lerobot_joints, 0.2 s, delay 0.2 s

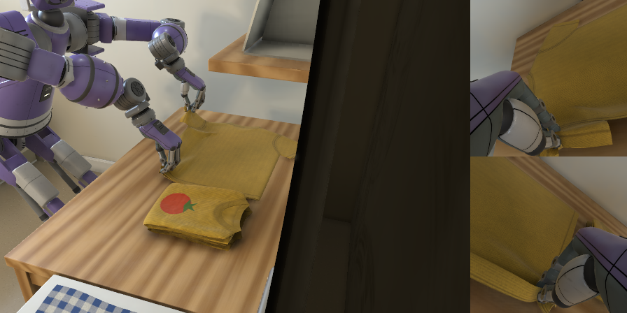R joints -37 138 50 113 56 -52 87, 546 -156 38, -7 0 -100, 100 0 -7, 0, tips 15 40 125, 22 51 126, 5 51 126, -12 47 122. L joints 114 47 -83 125 52 -95 92, 498 143 89, -7 -2 -100, -95 -31 7, 0, tips 15 -38 125, 21 -51 126, 5 -50 125, -12 -47 122. Torso joints 327. Base. Camera 980 -996 592, -24 84 -49, 96 29 3
{"right_j1.pos": -36.5, "right_j2.pos": 137.8, "right_j3.pos": 49.9, "right_j4.pos": 113.3, "right_j5.pos": 55.7, "right_j6.pos": -52.1, "right_j7.pos": 87.0, "right_grip.pos": 0, "right_thumb_x.pos": 14.9, "right_thumb_y.pos": 40.4, "right_thumb_z.pos": 125.3, "right_index_x.pos": 21.8, "right_index_y.pos": 51.3, "right_index_z.pos": 126.0, "right_middle_x.pos": 5.5, "right_middle_y.pos": 50.9, "right_middle_z.pos": 125.7, "right_ring_x.pos": -12.5, "right_ring_y.pos": 47.0, "right_ring_z.pos": 122.0, "left_j1.pos": 113.8, "left_j2.pos": 47.4, "left_j3.pos": -83.4, "left_j4.pos": 124.8, "left_j5.pos": 51.7, "left_j6.pos": -95.4, "left_j7.pos": 92.4, "left_grip.pos": 0, "left_thumb_x.pos": 15.3, "left_thumb_y.pos": -38.1, "left_thumb_z.pos": 125.0, "left_index_x.pos": 21.3, "left_index_y.pos": -51.5, "left_index_z.pos": 125.9, "left_middle_x.pos": 5.3, "left_middle_y.pos": -50.2, "left_middle_z.pos": 125.0, "left_ring_x.pos": -12.4, "left_ring_y.pos": -47.0, "left_ring_z.pos": 121.9, "t1.pos": 326.9, "forward.pos": 0.0, "left.pos": 0.0, "turn_left.pos": 0.0}

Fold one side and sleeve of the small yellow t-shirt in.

{"right_j1.pos": -35.4, "right_j2.pos": 138.7, "right_j3.pos": 51.2, "right_j4.pos": 109.7, "right_j5.pos": 63.2, "right_j6.pos": -51.8, "right_j7.pos": 80.6, "right_grip.pos": 0, "right_thumb_x.pos": 20.0, "right_thumb_y.pos": 80.5, "right_thumb_z.pos": 102.9, "right_index_x.pos": 18.2, "right_index_y.pos": 27.1, "right_index_z.pos": 114.1, "right_middle_x.pos": 5.1, "right_middle_y.pos": 38.8, "right_middle_z.pos": 118.8, "right_ring_x.pos": -12.5, "right_ring_y.pos": 47.8, "right_ring_z.pos": 122.0, "left_j1.pos": 117.1, "left_j2.pos": 46.6, "left_j3.pos": -81.2, "left_j4.pos": 114.9, "left_j5.pos": 58.3, "left_j6.pos": -88.0, "left_j7.pos": 75.0, "left_grip.pos": 0, "left_thumb_x.pos": 19.8, "left_thumb_y.pos": -77.7, "left_thumb_z.pos": 103.2, "left_index_x.pos": 18.6, "left_index_y.pos": -27.1, "left_index_z.pos": 113.6, "left_middle_x.pos": 4.9, "left_middle_y.pos": -40.4, "left_middle_z.pos": 119.6, "left_ring_x.pos": -12.4, "left_ring_y.pos": -46.9, "left_ring_z.pos": 121.9, "t1.pos": 322.8, "forward.pos": 0.0, "left.pos": 0.0, "turn_left.pos": 0.0}
